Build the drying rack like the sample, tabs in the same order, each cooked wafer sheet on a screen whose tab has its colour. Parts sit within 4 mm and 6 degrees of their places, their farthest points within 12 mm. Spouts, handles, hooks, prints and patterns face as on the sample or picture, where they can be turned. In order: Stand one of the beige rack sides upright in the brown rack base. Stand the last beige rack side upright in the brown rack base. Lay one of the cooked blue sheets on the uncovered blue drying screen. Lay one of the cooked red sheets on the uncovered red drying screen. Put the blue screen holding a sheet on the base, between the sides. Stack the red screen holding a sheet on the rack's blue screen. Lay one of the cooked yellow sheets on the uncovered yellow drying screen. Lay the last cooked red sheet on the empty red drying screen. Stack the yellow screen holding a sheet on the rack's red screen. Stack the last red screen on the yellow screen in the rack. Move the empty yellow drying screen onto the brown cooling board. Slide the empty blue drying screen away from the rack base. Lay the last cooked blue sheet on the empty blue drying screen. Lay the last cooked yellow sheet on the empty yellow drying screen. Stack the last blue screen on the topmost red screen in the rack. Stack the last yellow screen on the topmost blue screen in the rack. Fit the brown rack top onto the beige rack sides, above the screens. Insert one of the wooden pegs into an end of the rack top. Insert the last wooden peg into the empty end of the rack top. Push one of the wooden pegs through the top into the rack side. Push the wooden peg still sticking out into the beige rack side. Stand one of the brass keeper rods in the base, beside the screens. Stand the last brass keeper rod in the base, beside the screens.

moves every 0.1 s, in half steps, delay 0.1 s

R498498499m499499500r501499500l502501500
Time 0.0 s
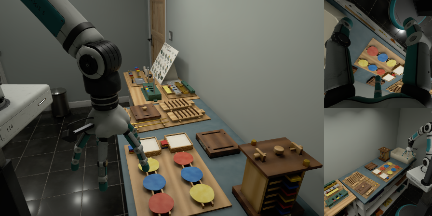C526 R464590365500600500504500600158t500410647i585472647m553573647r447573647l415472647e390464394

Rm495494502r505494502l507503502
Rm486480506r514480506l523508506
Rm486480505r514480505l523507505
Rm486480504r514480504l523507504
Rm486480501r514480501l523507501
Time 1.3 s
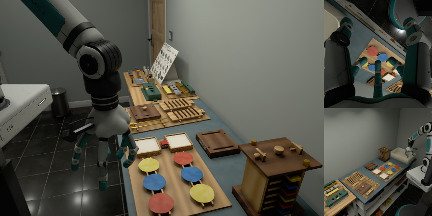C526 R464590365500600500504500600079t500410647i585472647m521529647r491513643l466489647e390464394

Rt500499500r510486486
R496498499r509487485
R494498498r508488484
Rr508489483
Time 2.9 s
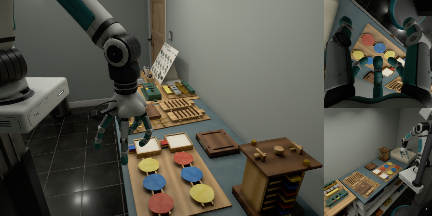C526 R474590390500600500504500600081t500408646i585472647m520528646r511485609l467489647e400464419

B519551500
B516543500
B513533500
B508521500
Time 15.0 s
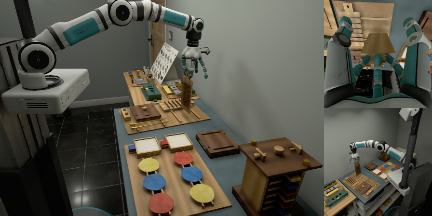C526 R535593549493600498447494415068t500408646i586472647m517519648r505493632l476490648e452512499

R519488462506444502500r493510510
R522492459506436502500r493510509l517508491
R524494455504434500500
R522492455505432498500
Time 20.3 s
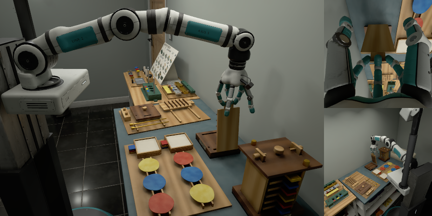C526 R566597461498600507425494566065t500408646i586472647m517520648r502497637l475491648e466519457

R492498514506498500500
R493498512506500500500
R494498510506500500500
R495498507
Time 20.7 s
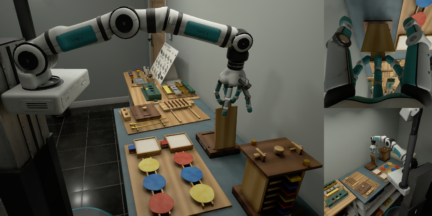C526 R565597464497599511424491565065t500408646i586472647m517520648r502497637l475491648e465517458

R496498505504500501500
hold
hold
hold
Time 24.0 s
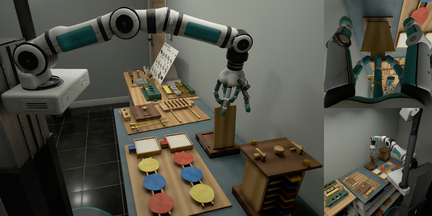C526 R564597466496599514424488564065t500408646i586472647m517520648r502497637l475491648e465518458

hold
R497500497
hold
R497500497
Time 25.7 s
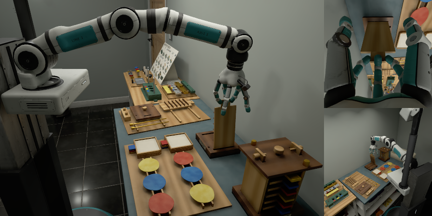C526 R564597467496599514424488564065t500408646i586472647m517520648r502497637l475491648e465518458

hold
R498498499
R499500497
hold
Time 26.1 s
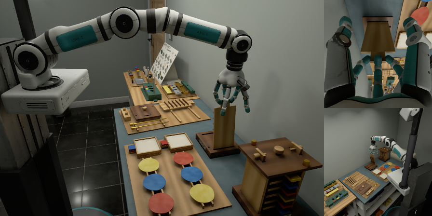C526 R564598467496599514424488564065t500408646i586472647m517520648r502497637l475491648e465518458

R496502499
R494502498
R494502498
R497500497
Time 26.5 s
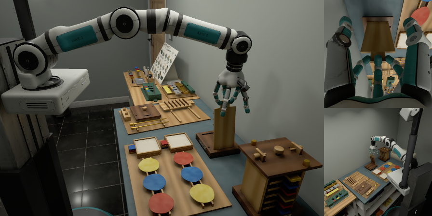C526 R564599467496599514424488564065t500408646i586472647m517520648r502497637l475491648e465518458

hold
hold
Rr504495492
Rr506492489
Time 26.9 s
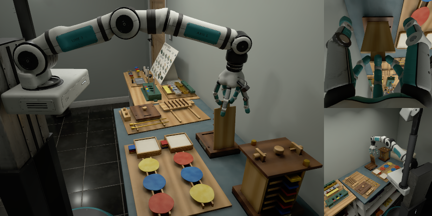C526 R564599467496599514424488564065t500408646i586472647m517520648r502497637l475491648e465518458

Rr505493491
Rr503496495
hold
hold
Rm485488491
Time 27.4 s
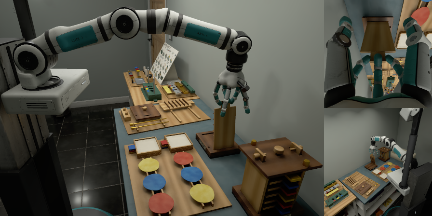C526 R564599467496599514424488564071t500408646i586472647m517519647r508489627l476490647e465518458

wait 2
R499500491496500499500
R501500481493500497500
R500500477491500496500
R500502477490500498500
R502502477488500498500
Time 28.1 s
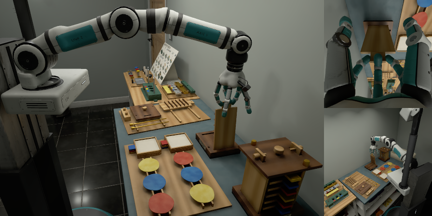C526 R565599465498599511424491565071t500408646i586472647m517519647r508489627l476490647e465517458

R502504477488500498500
R502508479490500498500
R500512483493498497500
R498520489
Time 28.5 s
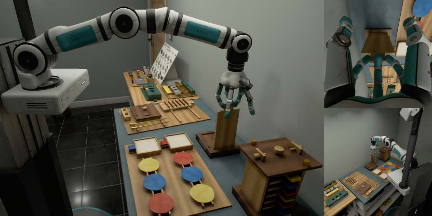C526 R566599460500600502424499565071t500408646i586472647m517518647r508489627l476489647e465518458

R496526494
R496532499
R496534500499500502500r500500499
R494540500r500500499
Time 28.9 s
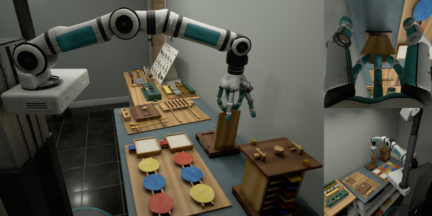C526 R567602458501600500423501564072t500408646i586472647m518517647r509488625l477488647e466519458

R494542498m485490492r500501501l515512492
R494542498r500501501
R494542498
R495530496
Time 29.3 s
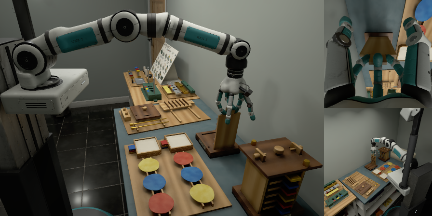C526 R566605458501600500423501564075t500408646i586472647m518517646r511484618l478488647e466521458

R495516496
R496512494
hold
hold
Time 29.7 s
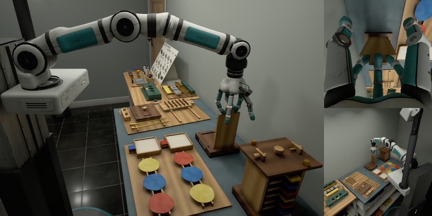C526 R566605459501600500423501564076t500408646i586472647m518518646r512484617l477489647e466521458

hold
hold
hold
R496514494
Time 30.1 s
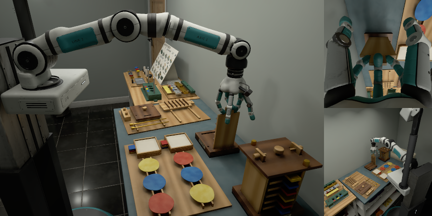C526 R566605459501600500423500564075t500408646i586472647m517519647r511485618l476490647e466521458

hold
hold
R497524492
R497534492
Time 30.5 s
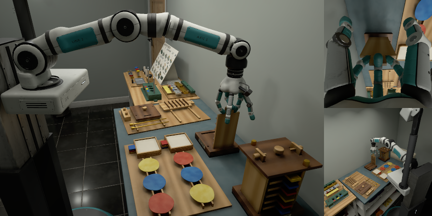C526 R566605459501600500423500564075t500408646i586472647m517520647r511485618l476490647e466521458

R495546492
R495554490
R495548490
R495536490
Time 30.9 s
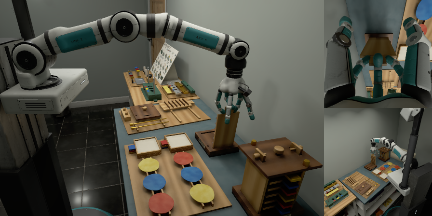C526 R566605460502600500423501564076t500408646i586472647m517519646r512484617l476490647e467521458

R495524490
R496514488
R495512490
hold
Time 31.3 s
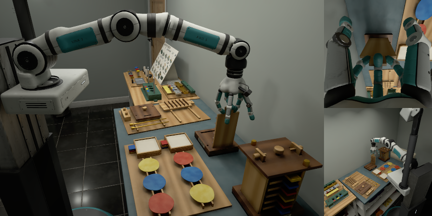C526 R566605459501600500423500564076t500408646i586472647m516520647r512484618l475491647e466521458

hold
hold
hold
hold
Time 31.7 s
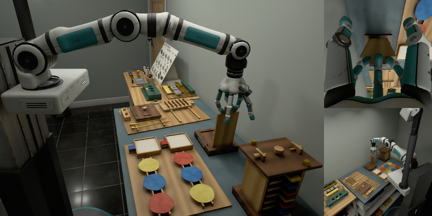C526 R566605459501600500423500564076t500408646i586472647m515521647r511485619l475492647e466520458

Rm488486492
Rm488487493
hold
Rm490489494r500501501
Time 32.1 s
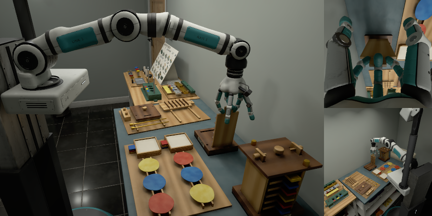C526 R566605459501600500423500564074t500408646i585472647m513521646r511486620l476493647e466520458

hold
R496498500
R496508500
R498520499
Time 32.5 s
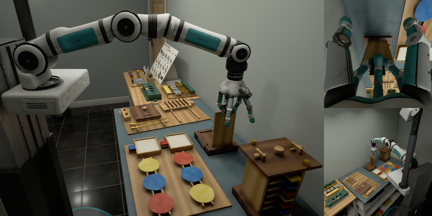C526 R566607458500600500424500564064t500408646i586472647m504510641r511487621l492499639e466521458

R498524499500502500500
R496526499r499500500
R496534500
hold
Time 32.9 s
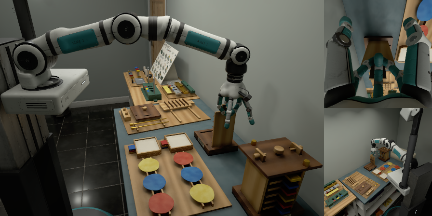C526 R566609458501600501424500565066t500408646i586472647m504510641r513485618l492499639e467523458

R496514500r499501502
R496496500
R496478500
R496470500
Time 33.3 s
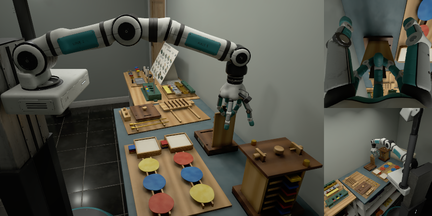C526 R566610458500600501424499565066t500408646i586472647m504510641r513484617l492499639e467523458

hold
R494494498
hold
hold
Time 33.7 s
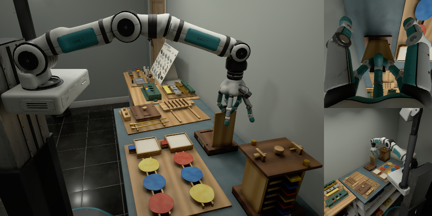C526 R566607459500600500424500565066t500408646i586472647m504510641r512485619l492499639e466521458

hold
Rm503499504r499500496l504500502
Rm511510504r501498492l486494506
Rm510509503r501497491l487494504
Rm508509501r501498491
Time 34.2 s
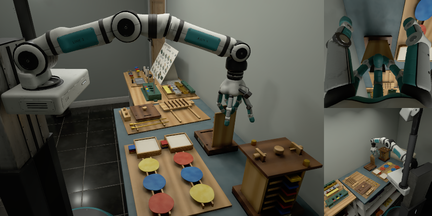C526 R566607459500600500424500565070t500408646i586472647m509514644r512484614l488497643e466521458

Rm509512502r500499492l487495502
Rm508512502r500500492l485495503
Rr500500493l486496503
Rr500500493
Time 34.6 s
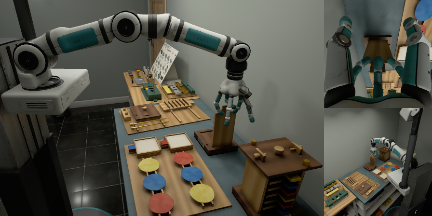C526 R566607459500600500424500565082t500408646i586472647m519527646r513482603l471491646e466521458

Rr500501493
Rr499501493
hold
hold
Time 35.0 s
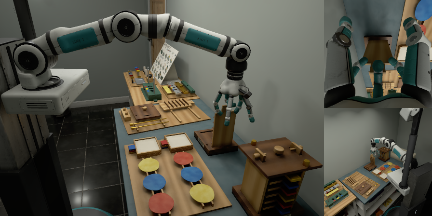C526 R566607459500600500424500565084t500408646i586472647m521530646r513483595l465489647e466521458

R496496500
R497494503
R496494505500498500500
R496494505
R497494503
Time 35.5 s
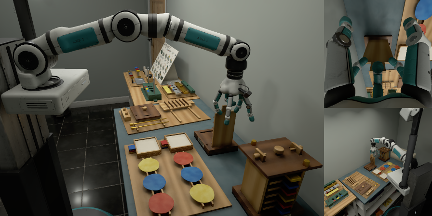C526 R566606459500600500424500565084t500408646i586472647m521530646r512483593l465489647e466520459

R497494503
R494496504501498498500
R494494504
hold
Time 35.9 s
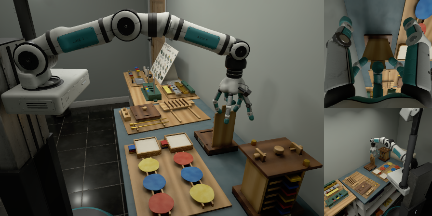C526 R566606461500600500423500564084t500408646i585472647m521530646r512483593l465489647e466519459

hold
hold
hold
R495498507
R495498513
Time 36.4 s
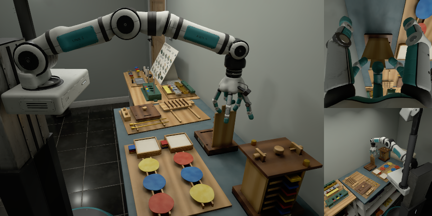C526 R566605461501600500423500564084t500408646i586472647m521530646r512483593l465489647e466519459

R494498517
R492498514499500502500
R495498509
hold
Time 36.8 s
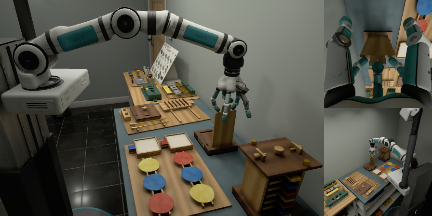C526 R565605465500600500423500564084t500408646i586472647m521530646r512483593l465489647e465518461

hold
hold
Rm495492502l510503502
Rm492489499l514504498
Rm492488498l515505497
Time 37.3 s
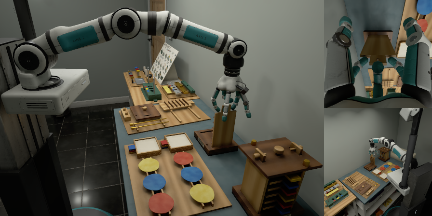C526 R565605465500600500423500564081t500408646i586472647m519527648r512483593l469490648e466519461

Rm490486495l517505494
Rm490486494l518506492
Rm488487493l517507492
Rl516509492
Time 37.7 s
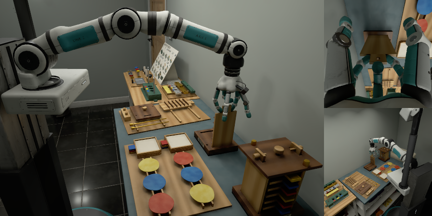C526 R565605465500600500423500564077t500408646i586472647m518520647r512483593l477489647e466519461

Rl515510492
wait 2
R497504497
R496512494
R497518492
R497524492502500501500
R496528494
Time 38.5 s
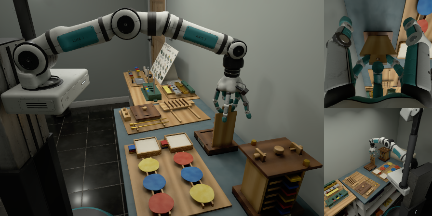C526 R565606464500600500423500564076t500408646i586472647m518519647r512483593l477489647e466519461

R498530495
R498516495m489492495
R497504497
R497500497
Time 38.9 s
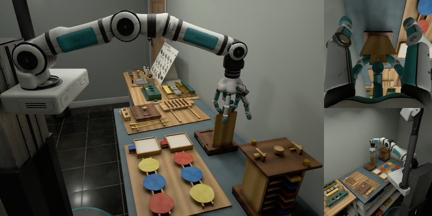C526 R565607464500600501423500564077t500408646i586472647m518519646r512483593l478489646e466521460

hold
hold
R494502500
R492502503
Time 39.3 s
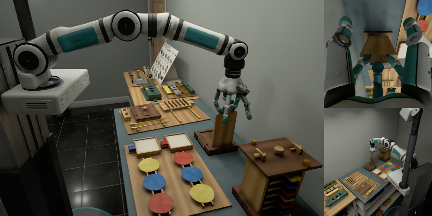C526 R565606464499600501423499564077t500408646i586472647m519520647r512483593l478490646e466520460

hold
R496502500
hold
hold
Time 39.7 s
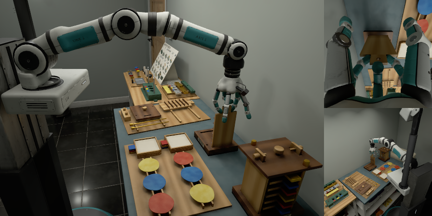C526 R565606465500600500423500564077t500408646i586472647m519520647r512483593l478490646e466519461

Rm504505500l497500499
Rm507510500l491497498
Rm507509499l491497498
Rm508511500l490497499
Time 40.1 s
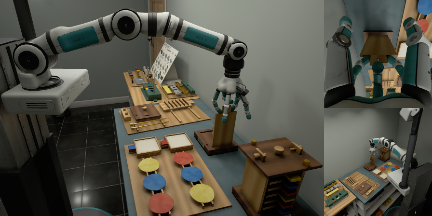C526 R565607465500600500423499564080t500408646i586472647m522524646r512483593l474489645e466519461

Rm507509501l494498501
Rm504506503l498499502
Rm498498503l501500502
Rm494492502
